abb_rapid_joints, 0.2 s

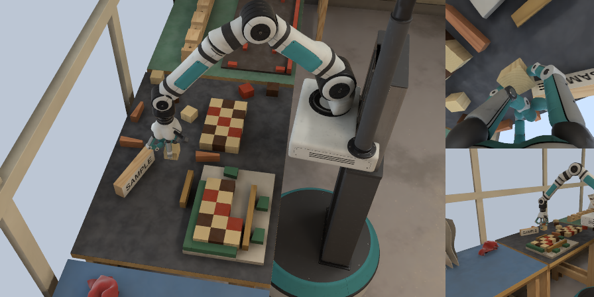R joints -19 42 95 0 43 13, 597 190 86, 0 0 -100, 99 11 0, 39, tips 0 28 100, 31 -9 150, 16 22 109, -16 22 109, -31 -9 150. Torso joints 724. Base. Camera 96 1303 1467, 17 -63 -76, -97 -25 -1
MoveAbsJ [-19.4,41.7,95.5,0.0,42.7,13.1], vmax, fine, tool0;
g_MoveTo 38.8;
Set_thumb [0.0,28.1,100.4];
Set_index [30.9,-9.0,150.0];
Set_middle [15.6,21.9,108.6];
Set_ring [-15.9,22.0,108.6];
Set_little [-30.8,-8.7,150.1];
Set_torso [724.0];
Set_base [0.0,0.0,0.0];

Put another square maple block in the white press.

MoveAbsJ [-23.0,36.9,101.9,-0.1,41.2,17.2], vmax, fine, tool0;
g_MoveTo 38.6;
Set_index [22.7,-8.0,147.8];
Set_middle [15.6,21.9,108.7];
Set_ring [-16.0,22.1,108.7];
Set_little [-21.8,-7.6,147.5];
Set_base [-0.1,0.0,0.0];
